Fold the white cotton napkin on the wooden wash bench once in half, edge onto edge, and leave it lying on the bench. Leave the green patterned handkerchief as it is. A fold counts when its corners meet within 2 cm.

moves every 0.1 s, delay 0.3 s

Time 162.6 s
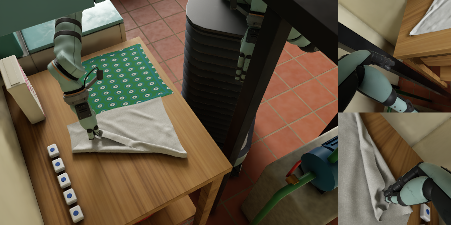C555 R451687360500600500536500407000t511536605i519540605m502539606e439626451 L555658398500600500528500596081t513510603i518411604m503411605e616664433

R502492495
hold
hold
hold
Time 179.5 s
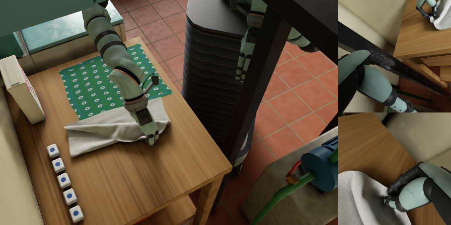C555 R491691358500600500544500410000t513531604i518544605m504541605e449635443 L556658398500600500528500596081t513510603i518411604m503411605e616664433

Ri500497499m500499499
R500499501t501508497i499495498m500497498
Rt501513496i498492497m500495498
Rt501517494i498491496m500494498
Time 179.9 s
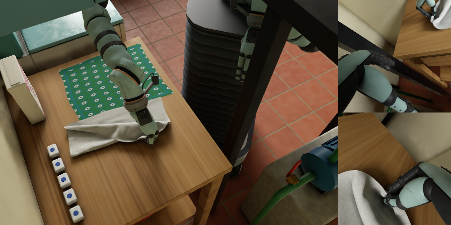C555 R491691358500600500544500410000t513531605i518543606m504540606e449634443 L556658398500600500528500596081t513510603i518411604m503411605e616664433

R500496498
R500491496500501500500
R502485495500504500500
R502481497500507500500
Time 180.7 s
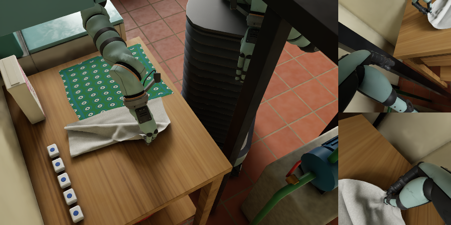C555 R491684357500600501535501406000t512532605i516543606m502539606e448633443 L556658397500600500528500596081t513510603i518411604m503411605e616664433

hold
R501498502
hold
hold
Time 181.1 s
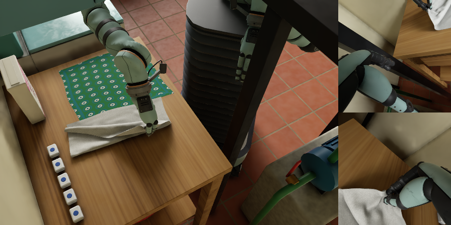C555 R491680360500600500526500404000t512532605i516543606m503540606e447633445 L556658398500600500528500596081t513510603i518411604m503411605e616664433

hold
R502495506500504500500
R503492512500508500500
R504491517500511501500
R504491521500512501500
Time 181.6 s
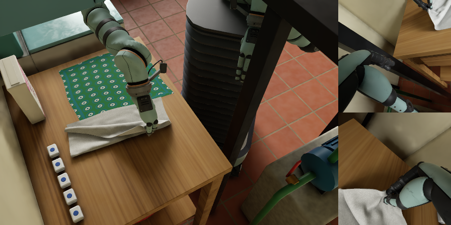C555 R492680361500600501524501403000t512532605i516544606m503540606e447633446 L556658397500600500528500596081t513510603i518411604m503411605e616664433

R503494524500513500500
R502499525500514500500
R501505525500515500500
R501510523500515500500
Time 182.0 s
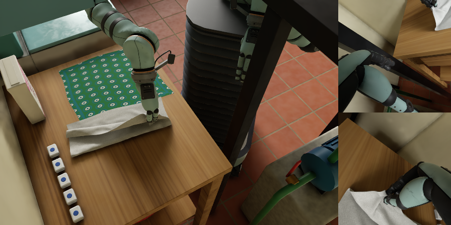C555 R493677368500600500509500400000t512532605i516544606m503540606e447635450 L556658398500600500528500596081t513510603i518411604m503411605e616664433

R500514521500514501500
R500516518500514501500
R500516514500513500500
R500516511500511500500
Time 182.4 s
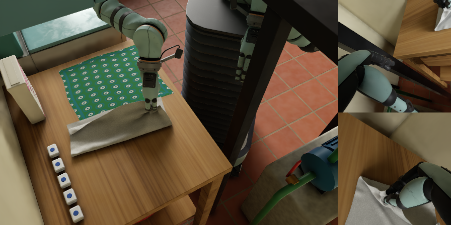C555 R492681380500600500484500401000t512532605i516544606m503540606e450643462 L556658398500600500528500596081t513510603i518411604m503411605e616664433

R500513507500507501500
R500509504
R501504503
hold
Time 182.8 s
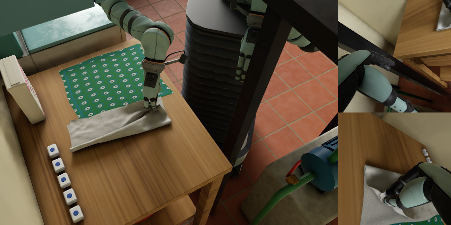C555 R492688384500600500469500405000t512532605i516544606m503540606e455647467 L556658398500600500528500596081t513510603i518411604m503411605e616664433

hold
hold
R499495498498497500500
R498491495496494500500
R497487492494492500500
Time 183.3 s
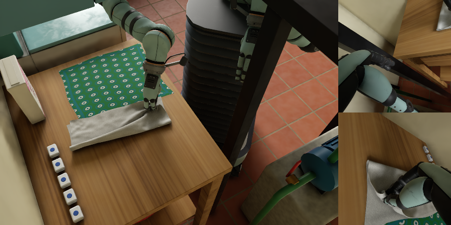C555 R492690385499600500468500405000t512532605i516544606m503540606e456648468 L556658397500600500528500596081t513510603i518411604m503411605e616664432

R497485489492490500500
R497485487491488501500
R497485485490487501500e482482496
R498487483489486501500
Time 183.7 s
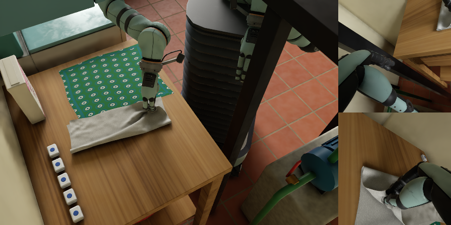C555 R490685381500600491479491403000t512532605i516544606m503540606e450644468 L556658397500600500528500596081t513510603i518411604m503411605e616664432

R500490482490486500500
R501494481490487500500
R502498480490487501500
R502503483491488500500
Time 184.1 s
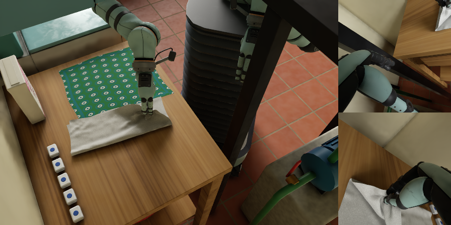C555 R490680373502597476500476403000t512532605i516544606m503540606e444637465 L555658397500600500528500596081t513510603i518411604m503411605e616664433

R503507486493491500500
R503508490496495500500
R503506494
R502502498
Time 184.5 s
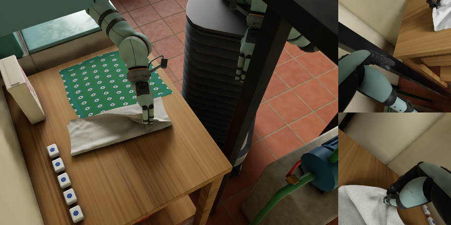C555 R490682365507593465517464408000t512532605i516544606m503540606e443635462 L555658397500600500528500596081t513510603i518411604m503411605e616664433

R501500500
hold
hold
hold
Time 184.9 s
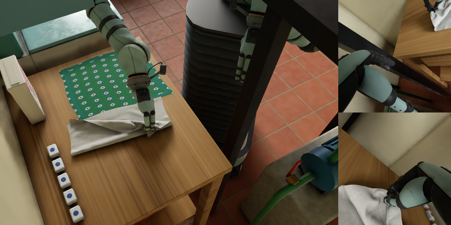C555 R491684363507593464518463409000t512532605i516544606m503540606e444636461 L556658397500600500528500596081t513510603i518411604m503411605e616664433

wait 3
R502494504501501500500
R503490509502504500500
R503488513505508500500
R503489517508512500500
R502494521509513500500
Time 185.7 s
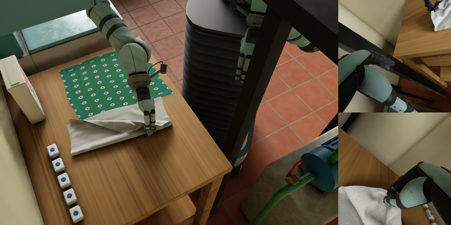C555 R491683364507593465516464408000t512532605i516544606m503540606e444636461 L555658397500600500528500596081t513510603i518411604m503411605e616664433

R501500522509514500500
R500507520509514500500e511512508
R500512518509514500500e512513506
R500514514508513500500
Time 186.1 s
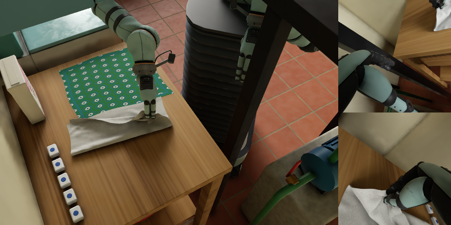C555 R491680373501597477497477403000t512532605i516544606m503540606e447640466 L556658398500600500528500596081t513510603i518411604m503411605e616664433

R500515511508512500500
R500512507506509500500
R501508504504506500500
R501504502502503500500
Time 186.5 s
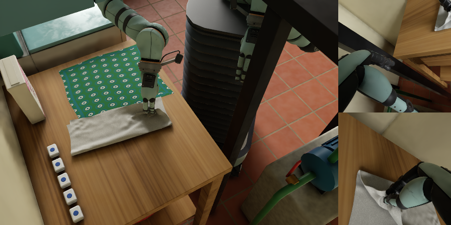C555 R491687380499599489477489403000t512532605i516544606m503540606e453646468 L556658397500600500528500596081t513510603i518411604m503411605e616664433

hold
hold
R501498500
hold
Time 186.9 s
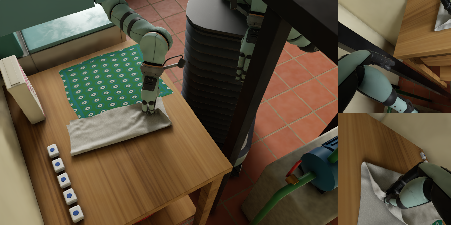C555 R491690381498600493472493404000t512532605i516544606m503540606e455648468 L556658397500600500528500596081t513510603i518411604m503411605e616664433

hold
R501498501
R501498502t501510496i501494497m500499498
R502498504t501499499i501504500m500508500
R502497506t500491500i501511500m500512499
R502495507t500489500i500512500m501514500
R503494507m500511500
R503492507
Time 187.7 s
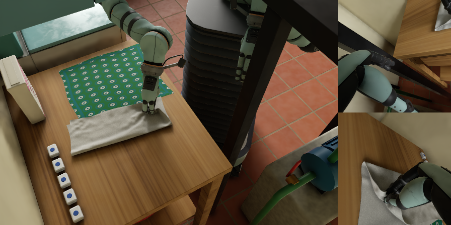C555 R491689382498600493472493404000t513533604i518545605m503543605e455648469 L556658397500600500528500596081t513510603i518411604m503411605e616664433

R502488506
R501484503
R501482501e498497495
R500481498e497497492
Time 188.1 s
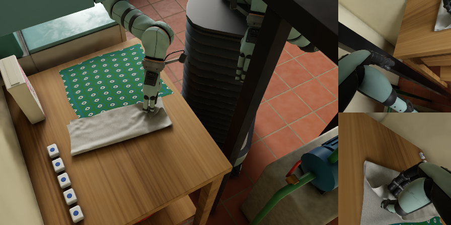C555 R492687385498600493472493404021t513522604i518556606m503556605e455648471 L556658398500600500528500596081t513510603i518411604m503411605e616664433

R499482495e499498491
R500489497e500500494
R501495500e500499497
hold
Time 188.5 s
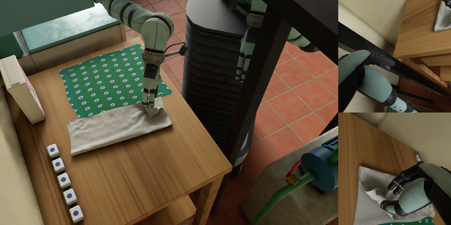C555 R492680385498600493472493404022t513522604i518556606m503556605e454647470 L556658398500600500528500596081t513510603i518411604m503411605e616664433

hold
R500502494500497499500
R499506487499494498500
R499512485498491497500
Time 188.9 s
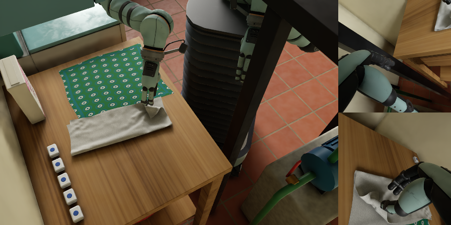C555 R491678384498600493472493404022t513522604i518557606m503556605e454647468 L556658397500600500528500596081t513510603i518411604m503411605e616664433

R499517487498489497500
R499519492498492498500
R500518497499495498500
R500514499
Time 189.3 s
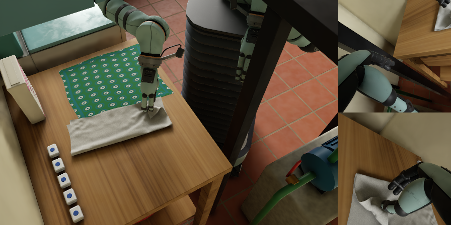C555 R491682379502600492482492402022t513522604i518557606m503556605e450643466 L556658397500600500528500596081t513510603i518411604m503411605e616664433

R501509500
R501504501
hold
hold
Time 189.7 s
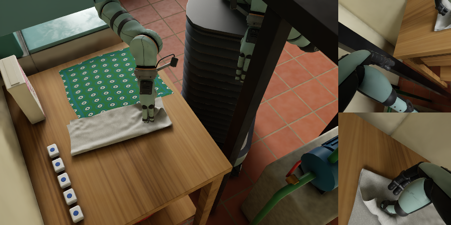C555 R491689377505599491488492401022t513522604i518557606m503556605e450643466 L556658398500600500528500596081t513510603i518411604m503411605e616664433

hold
hold
R501499501502500499500t500504500i500495500m500496500
R501500501504500498500t500506500i500494500m500495500
R501499502i500494500m500495500
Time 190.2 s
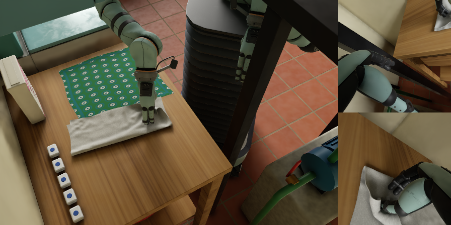C555 R491691377505599491488492401022t513522604i518557606m503556605e451644466 L556658398500600500528500596081t513510603i518411604m503411605e616664433

R501499502t500505500i500493500m500495500
R501499503t500504500i500494500m500495500
R501498503t500504500i500493500m500495500
R501498503t500504500i500493499m500494500
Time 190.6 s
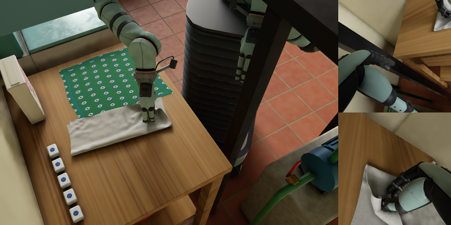C555 R491691378507600495488495401010t513528605i518550606m503551605e450643466 L556658397500600500528500596081t513510603i518411604m503411605e616664433

R501499503t500505500i500493498m500494500
R501499503t500505500i500494498m500494500
Rt500505500m500494500
R501498501t500506500m500495500
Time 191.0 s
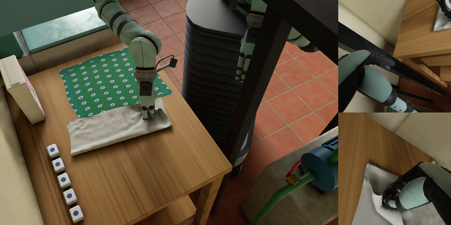C555 R491691379507600494488495401000t513532605i518542605m503544606e450643467 L556658397500600500528500596081t513510603i518411604m503411605e616664433

Rt500507499
Ri499498499m501497498
Rt501510496i499495498m501496497
Rt501515495i498491497m501494497
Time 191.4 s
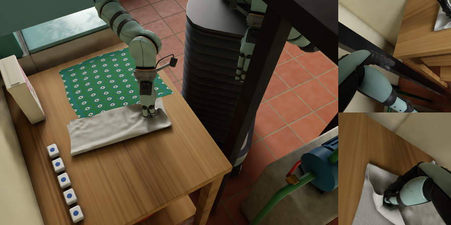C555 R491691379507600494488495401000t513534606i518542605m503540607e450643467 L556658398500600500528500596081t513510603i518411604m503411605e616664433

R501496501t501515494i499490496
R501493501
R502491503i499490496
R502490505
R502489508t501513495i497490496
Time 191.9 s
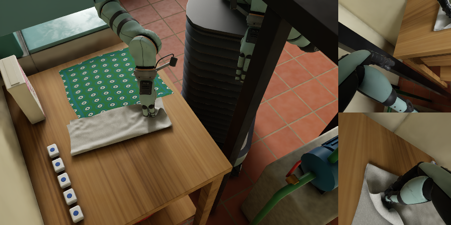C555 R491690379507600494488495401000t513538605i519542606m503538606e450643467 L556658397500600500528500596081t513510603i518411604m503411605e616664433

R501490509
R501494506
hold
hold
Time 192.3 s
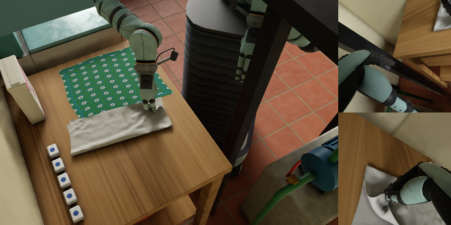C555 R491686382507600494488495401000t513538604i519543606m503537605e449642468 L556658397500600500528500596081t513510603i518411604m503411605e616664433

hold
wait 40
R501493502501501501500
R501488504e497496497
R503486507501502501500e497497499
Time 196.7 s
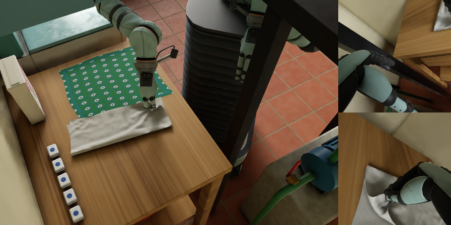C555 R491686382507600494488495401000t513538604i519543606m503537605e448642469 L556658397500600500528500596081t513510603i518411604m503411605e616664433

R506486511502503502500
R507492514502503502500
R508500516502502502500
R508507515502502502500
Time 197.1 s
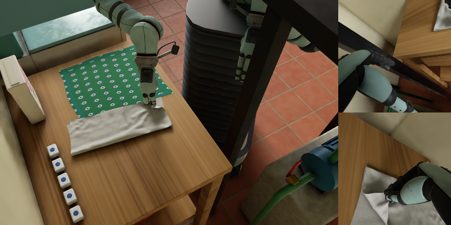C555 R492681385505600496485497401000t513538604i519543606m503537605e448641469 L555658397500600500528500596081t513510603i518411604m503411605e616664433

R506512512501503502500
R505514509501503502500
R504514507502502502500
R502512504
